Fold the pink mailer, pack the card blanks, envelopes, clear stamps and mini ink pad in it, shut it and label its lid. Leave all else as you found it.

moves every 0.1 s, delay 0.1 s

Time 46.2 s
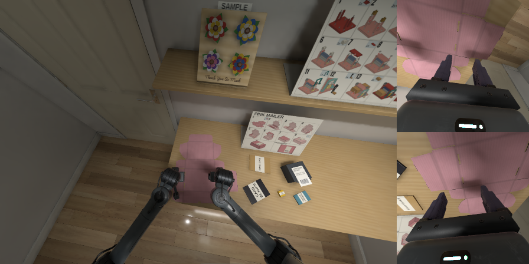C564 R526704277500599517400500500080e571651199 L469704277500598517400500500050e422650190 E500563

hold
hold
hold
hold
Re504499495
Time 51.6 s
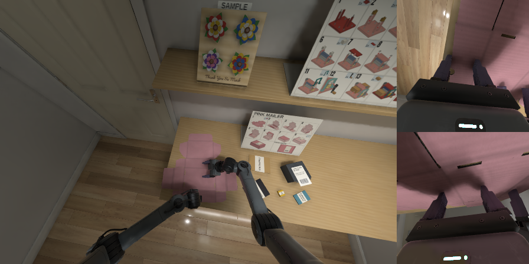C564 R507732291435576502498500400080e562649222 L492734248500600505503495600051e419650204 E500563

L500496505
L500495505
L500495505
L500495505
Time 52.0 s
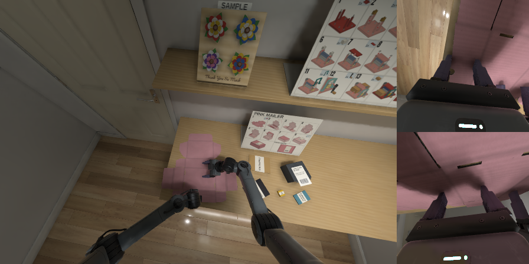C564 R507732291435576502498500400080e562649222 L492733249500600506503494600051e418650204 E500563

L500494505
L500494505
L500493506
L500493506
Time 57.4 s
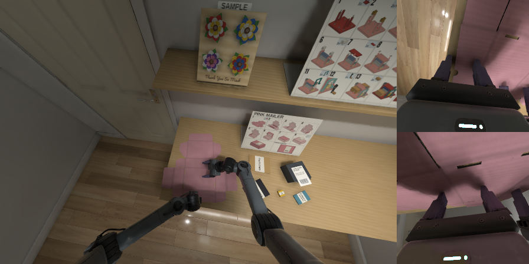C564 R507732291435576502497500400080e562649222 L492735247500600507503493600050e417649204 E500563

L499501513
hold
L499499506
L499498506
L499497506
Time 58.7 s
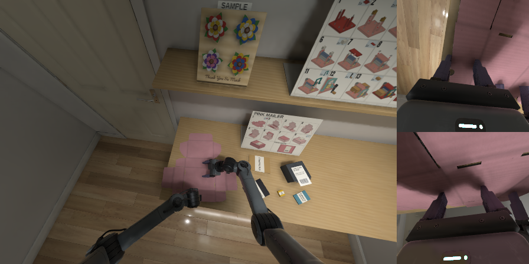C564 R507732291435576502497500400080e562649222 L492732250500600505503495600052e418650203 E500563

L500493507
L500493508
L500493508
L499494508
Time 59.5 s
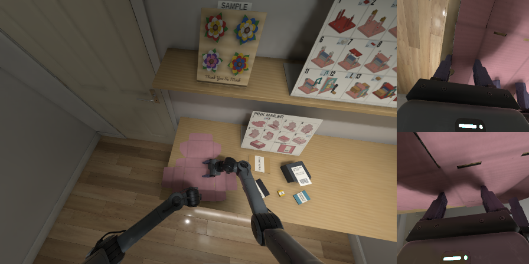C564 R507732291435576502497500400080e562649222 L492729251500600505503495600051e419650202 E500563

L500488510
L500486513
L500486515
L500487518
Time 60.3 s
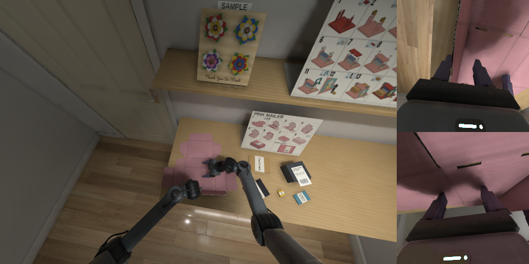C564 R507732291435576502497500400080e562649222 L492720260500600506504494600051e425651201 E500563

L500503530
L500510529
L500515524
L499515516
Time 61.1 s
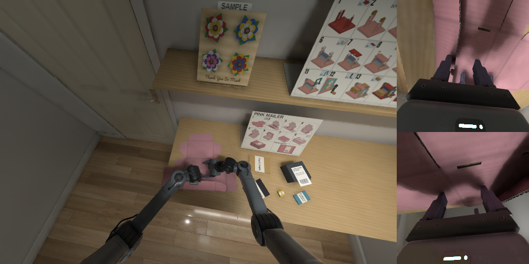C564 R507732291435576502497500400080e562649222 L493725277500600506504494600051e432651213 E500563

L474492466
L464494461
L459499467
L454505474
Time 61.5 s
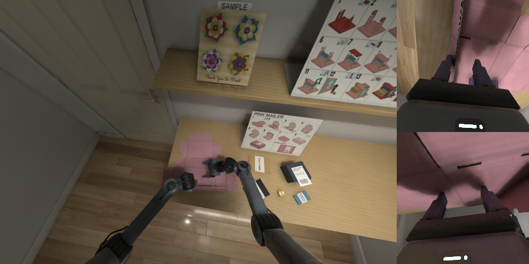C564 R507732291435576502497500400080e562649222 L484723267500600506503494600050e423651201 E500563

L455508480
L471506488
hold
hold
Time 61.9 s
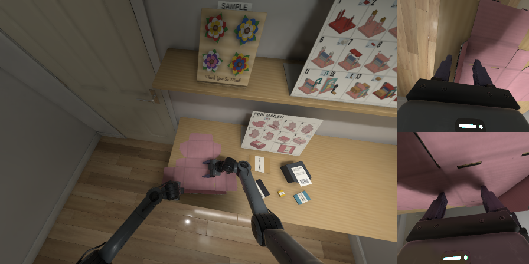C564 R507732291435576502497500400080e562649222 L467725258500600507504493600050e411647191 E500563

hold
hold
L493505510
L487509522
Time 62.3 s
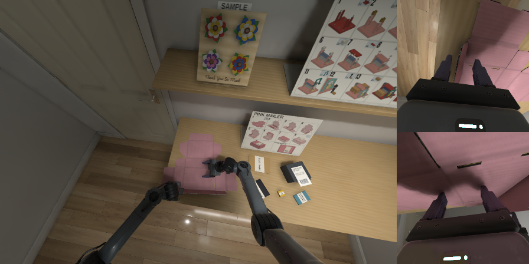C564 R507732291435576502497500400080e562649222 L467725258500600507504493600050e411647191 E500563

L487504529
L493499531
L509497528
L524497522
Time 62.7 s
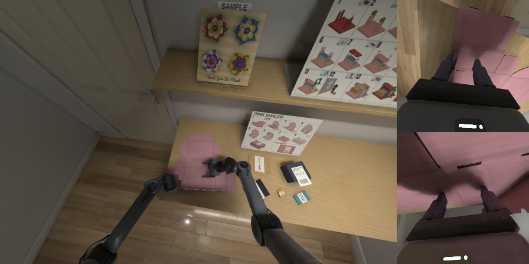C564 R507732291435576502497500400080e562649222 L463727270500600507504493600050e415649197 E500563

L533498511
L535500500
L532502486
L525504476
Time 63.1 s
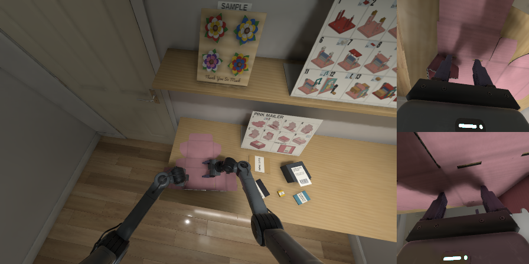C564 R507732291435576502497500400080e562649221 L475726276500600507504493600050e422650206 E500563

L514503481
L504500495
L496493515
L492486528500499499500
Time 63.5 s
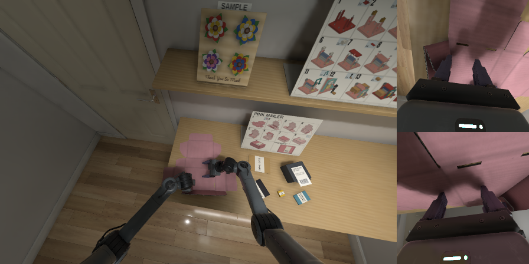C564 R507732291435576502497500400080e562649222 L483727270500600507504493600050e422650205 E500563

L491481524499494499500
L491480509498489500500
L493482499498485500500
L493485496497482500500
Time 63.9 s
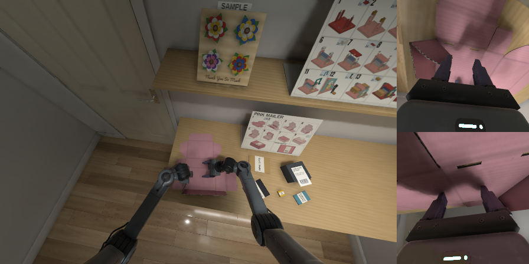C564 R507732291435576502497500400080e562649221 L479719279500600506495494600050e430651205 E500563

L493492501498481499500
L493500508499481499500
L492505512499481500500
L492506513499481499500
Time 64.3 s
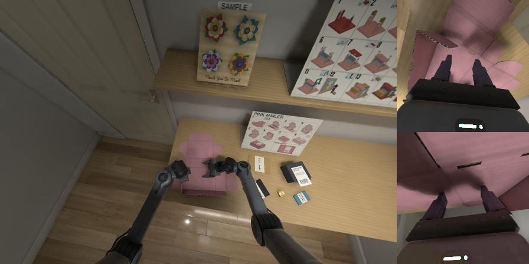C564 R507732291435576502497500400080e562649222 L476716280501600503467497594050e435652201 E500563

L492506513499481499500
L493506513499481499500
L493505514499481499500
L493505513499481499500
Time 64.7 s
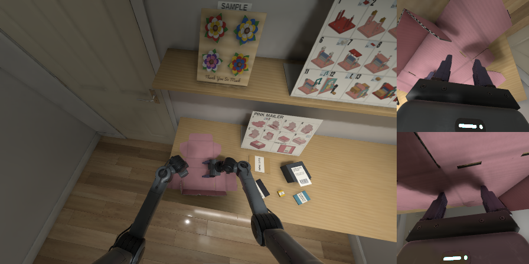C564 R507732291435576502497500400080e562649222 L473718287501600501441500581050e437652205 E500563

L492506512499481500500
L492506512499482500500
L493506513499482499500
L493506513499481499500
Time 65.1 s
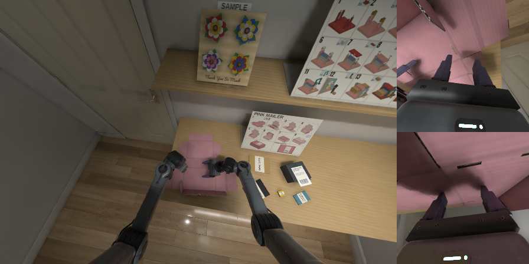C564 R507732291435576502497500400080e562649222 L470720293502600500420502560050e439651209 E500563

L492507512499481499500
L491510511499481499500
L490513509499482499500
L489516508499482499500
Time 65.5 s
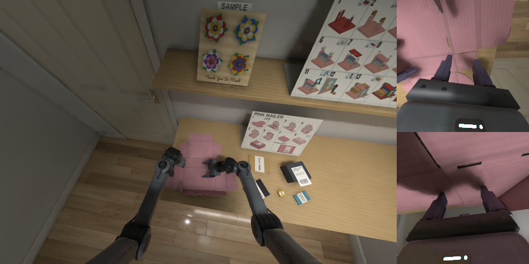C564 R507732291435576502497500400080e562649222 L467724299504600499406504534050e441651214 E500563

L488517507499481498500
L489516508500482498500
L494515504500490499500
L500513500500497500500
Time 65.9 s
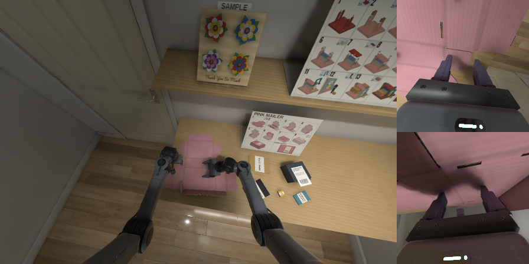C564 R507732291435576502497500400080e562649222 L462731303507600500400507506050e443650218 E500563

L503509498
L505505498
L510502498
L515501498
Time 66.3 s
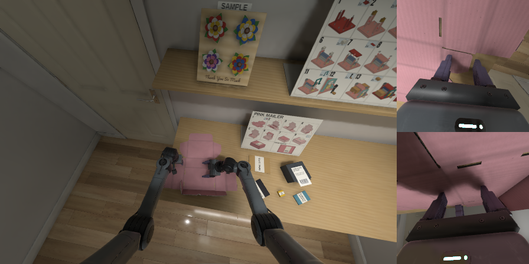C564 R507732291435576502497500400080e562649222 L463735303507600500400507503051e444649219 E500563

L512501498
hold
L508499498
L508497498
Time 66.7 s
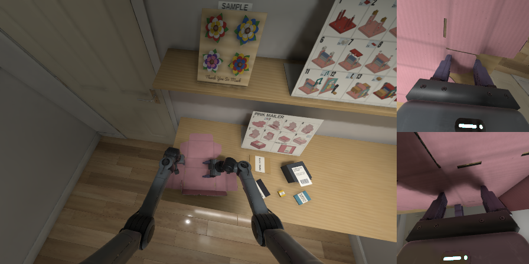C564 R508732291435576502497500400080e563649221 L465735303505600500400505503052e444649220 E500563

L508496498
L509495498
L509495498
L509495498
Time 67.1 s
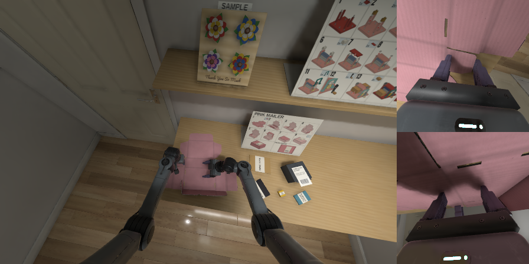C564 R507732291435576502497500400080e563649221 L465733303505600500400505503052e444649219 E500563

L510494498
L510494498
L511494498
L511494498
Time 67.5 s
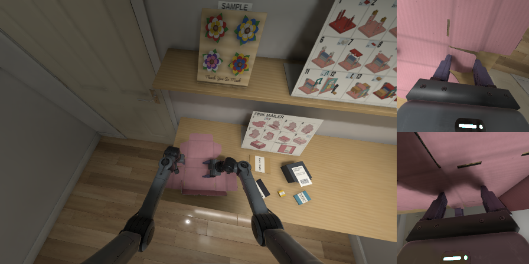C564 R507732291435576502497500400080e563649221 L466730303505600500400505503052e444650218 E500563

hold
L509500498
hold
hold
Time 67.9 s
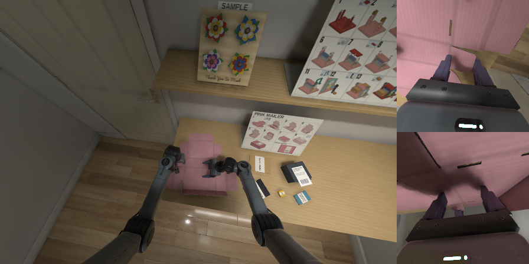C564 R507732291435576502497500400080e563649221 L466728303505600500400505503052e444650218 E500563

L511497498
L514493497
L516491497
L517491497
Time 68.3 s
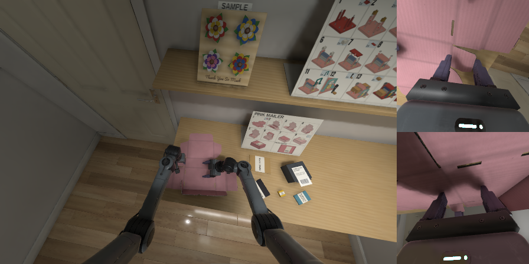C564 R507732291436576502497500400080e563649221 L467726303505600500400505503052e444650217 E500563

L520491497
L523492497
L526494497
L529497497
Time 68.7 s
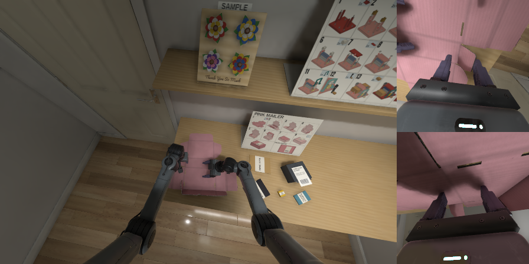C564 R507732291435576502497500400080e563649221 L473720303505600500400505503051e446650217 E500563

L531503497
L531509497
L527518497
L520525497
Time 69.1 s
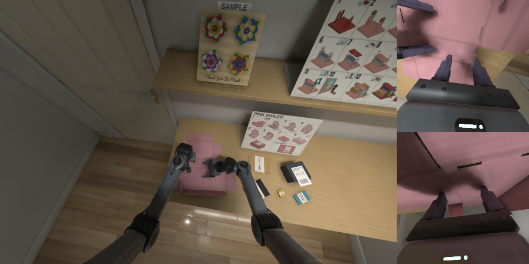C564 R507732291435576502497500400080e562649222 L486719302506600500400506503049e450649219 E500563

L511528498
L509524498
L507521499
L504520498
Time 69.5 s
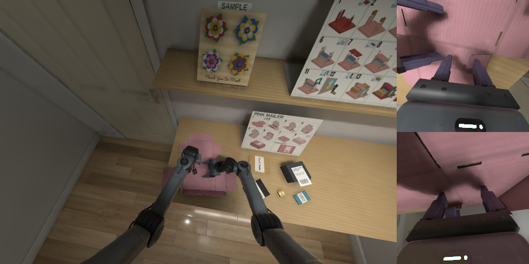C564 R507732291435576502497500400080e562649222 L493729302507600500400507504050e453647223 E500563

L502513498
L499505498
L495487494
L488467488
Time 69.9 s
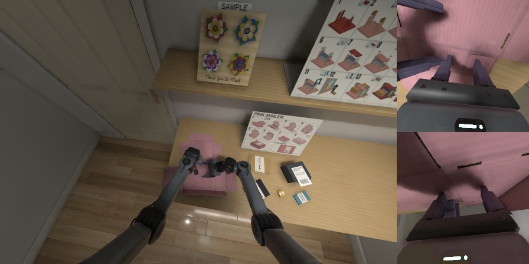C564 R507732291435576502497500400080e562649222 L494733302506600500400506504050e454646225 E500563

L479462478
L472471469
L462489471
L454504479
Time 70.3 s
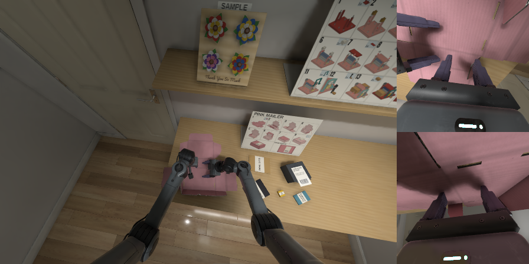C564 R507732291435576502497500400080e562649222 L486719294507600500400507504050e448651211 E500563

L449511486
L449513490
L449514494
L449516496
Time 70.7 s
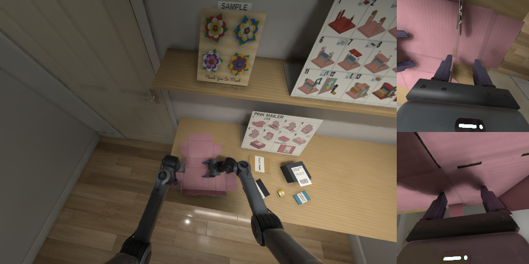C564 R507732291435576502497500400080e562649222 L465722287508600500400508504050e443652200 E500563

L450520499
L456524500
L474520500
L493514499
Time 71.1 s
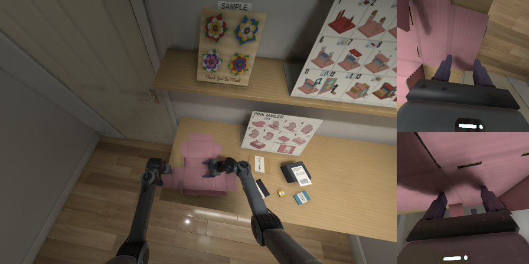C564 R507732291435576502497500400080e562649222 L444731287508600500400508504050e441652200 E500563

L503509498
L505505498
L510502498
L514500498
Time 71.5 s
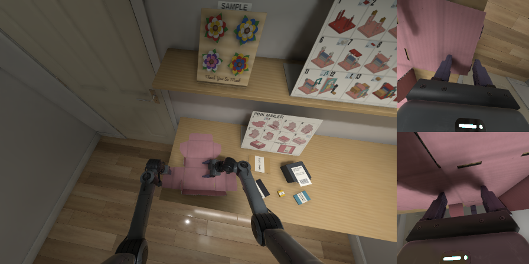C564 R507732291435576502497500400080e562649222 L443735287507600500400507504049e440652201 E500563

L512500498
hold
L511499498
L511498498
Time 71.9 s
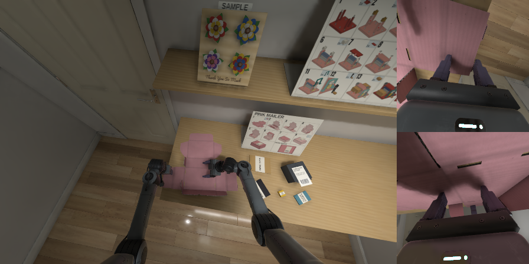C564 R508732291436576502497500400080e563649221 L445735287505600500400505503052e440652201 E500563

L511498498
L511498498
L511498498
L512497498
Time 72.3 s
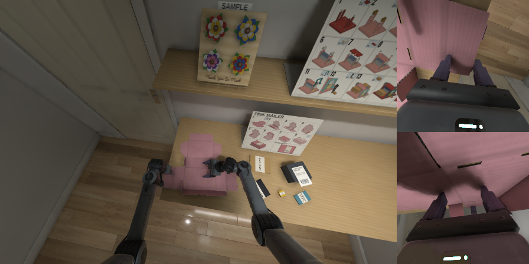C564 R507732291436576502497500400080e563649221 L445734287505600500400505503052e439652200 E500563

L512496498
L512496498
L513496498
L513496498
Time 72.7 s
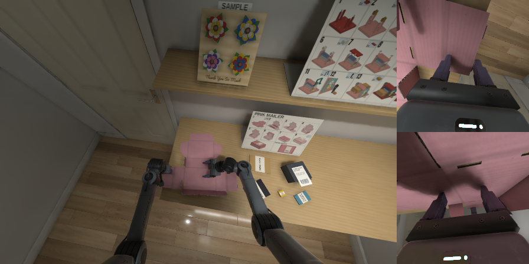C564 R507732291436576502497500400080e563649221 L445732287505600500400505503052e440652200 E500563

L513495498
L514495498
hold
L512501498
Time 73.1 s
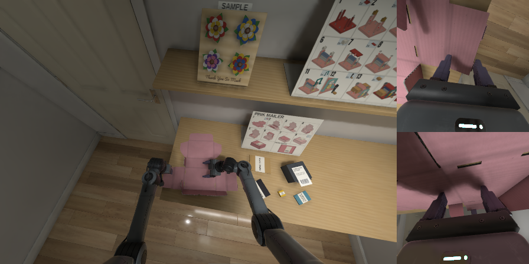C564 R507732291436576502497500400080e563649221 L446729287504600500400504503053e440652199 E500563

hold
hold
L514498498
L517494498
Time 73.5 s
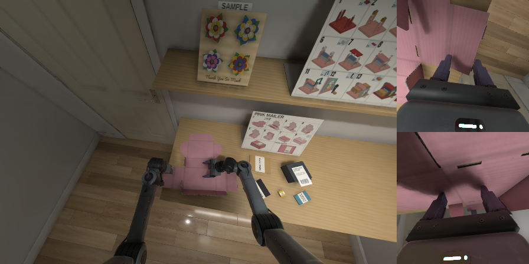C564 R507732291436576502497500400080e563649221 L446728287504600500400504503053e440652199 E500563

L519492498
L520492497
L520492497
L519490497
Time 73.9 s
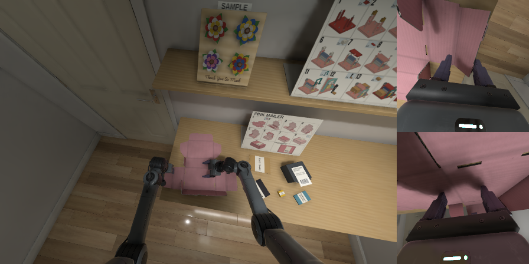C564 R507732291435576502497500400080e562649222 L450724287505600500400505503051e440652198 E500563

L521490497
L524493497
L527498498
L528504498
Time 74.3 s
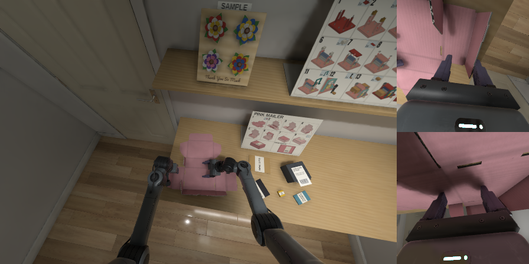C564 R507732291435576502497500400080e562649222 L459720286507600500400507504050e442652197 E500563

L526511498
L522517498
L516521498
L510521498
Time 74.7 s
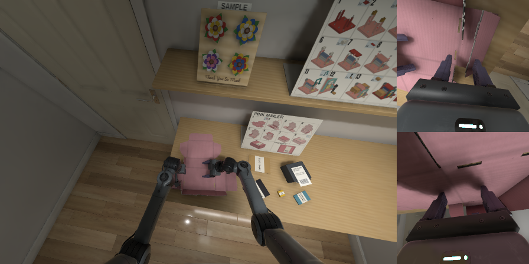C564 R507732291435576502497500400080e562649222 L470724286507600500400507504050e443652200 E500563

L506520498
L505518498
L503511499
L501502499
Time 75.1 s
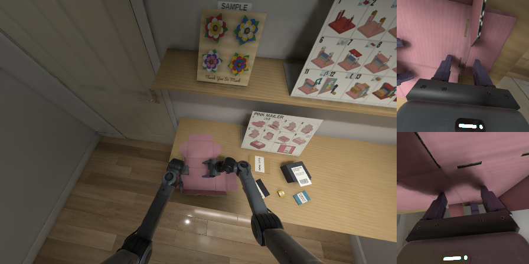C564 R507732291435576502497500400080e562649222 L474733286507600500400507504050e444652203 E500563

L499486499
L497472499
L491467498
L486467499
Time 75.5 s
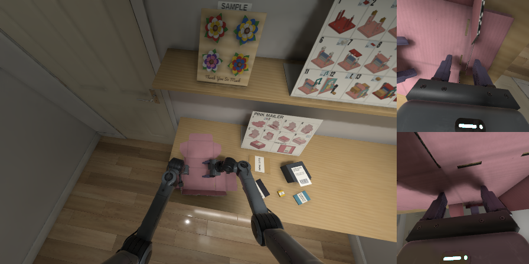C564 R507732291435576502497500400080e562649222 L474727286507600500400507504050e443652201 E500563

L480470499
L476475500
L483486499
hold
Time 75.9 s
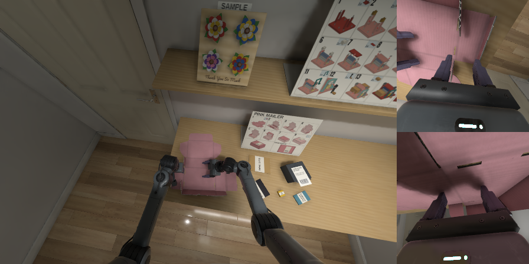C564 R507732291435576502497500400080e562649222 L466714286507600500400507504050e443652197 E500563

hold
hold
hold
R505497493497505496470 L516500496504500502520
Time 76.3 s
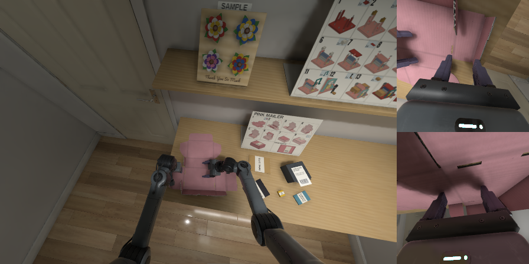C564 R507732291435576502497500400080e562649222 L465713286507600500400507504050e443652197 E500563

R513485492493511493500e495506473 L533501493508500504500
R522476493490519489500e491505468 L540502490509500504500
R527474496488526486500e489503468 L537503494509499504500
R525478491488530486500e486502466 L530516495507499502500
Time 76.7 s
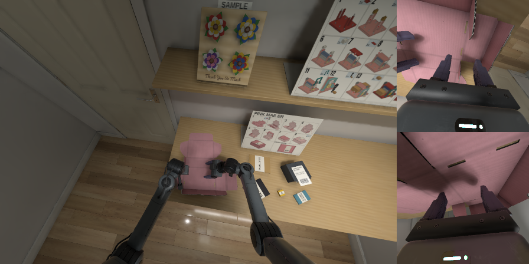C564 R513726289444582504481492402073e560651212 L476713284503600509400502504060e434652198 E500563

R522484485489531487500e485501463 L522531498504500500500
R519487480490532488500 L515540502502501499500
R518487480491532487500 L510541507e511500513
R517487479491532487500 L505531505501500499500e507499510
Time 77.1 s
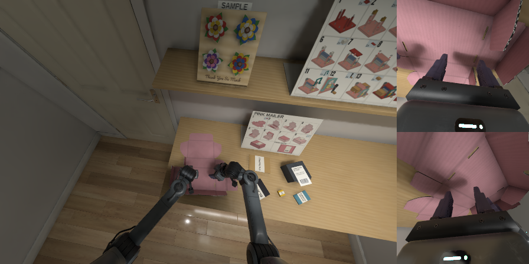C564 R523718283465593511437485424050e555652196 L486725283500599517400500504070e432652204 E500563

R516488478491532488500 L501519502
R517491471492529490500 L501514499
R517494463493526491500 L500512500500500500500
R517498455493522493500 L500511500
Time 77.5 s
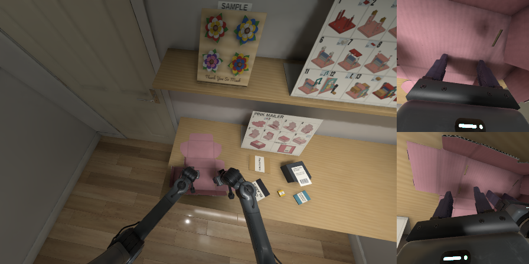C564 R530713272487599509407491464050e560650183 L488734284501598517400500504070e435652207 E500563

R518501450494519495500
R518502447495518496500
R517504450495517496500
R512514469496510497500
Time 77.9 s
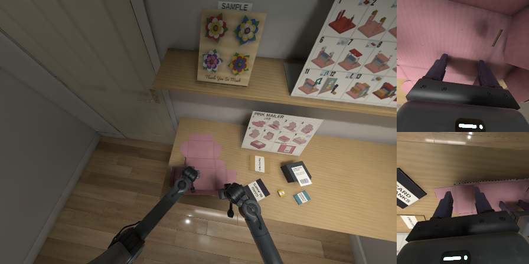C564 R538713251498600503400498495050e573644168 L488734284501599517400500504070e435652207 E500563

R507525491 L500511500
R504529501500500500500
R503528500
R503517500
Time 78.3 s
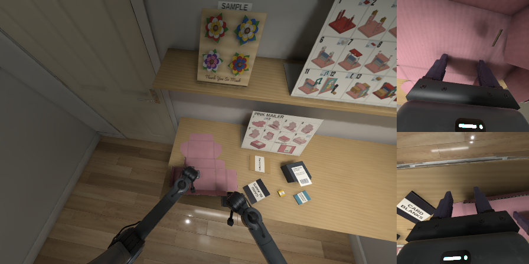C564 R541723243500600499400500504050e580642166 L488734284501599516400500504070e435652207 E500563

hold
hold
hold
hold
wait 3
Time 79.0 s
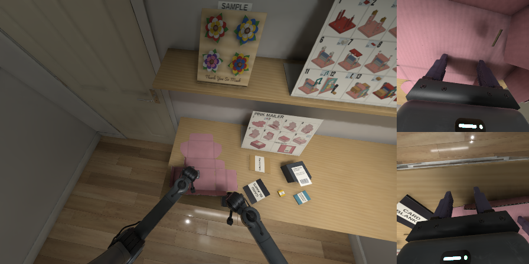C564 R541727243500600499400500504050e581643168 L488734284501599516400500504070e435652207 E500563

R502499500
hold
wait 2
R505503516
R508506532
